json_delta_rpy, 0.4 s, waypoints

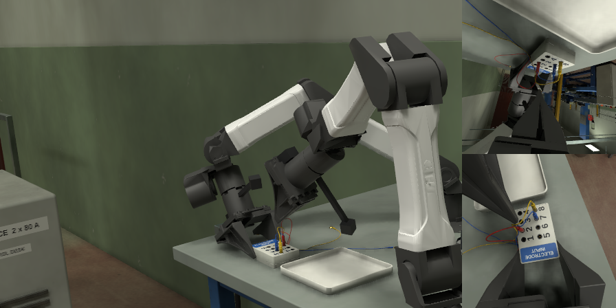R 404 -47 14, -39 38 -84, 69 72 1, 60. L 366 -28 84, 75 -32 -58, 40 92 0, 0. Camera 10 1286 491, 31 -93 -20, -95 -30 -9

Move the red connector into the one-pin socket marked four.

{"right": {"position": {"x": -0.7, "y": -0.6, "z": -0.1}, "rotation": {"roll": -0.1, "pitch": 0.1, "yaw": 0.3}, "grip": 0.67}, "left": {"position": {"x": 0.0, "y": 0.0, "z": -20.0}}}
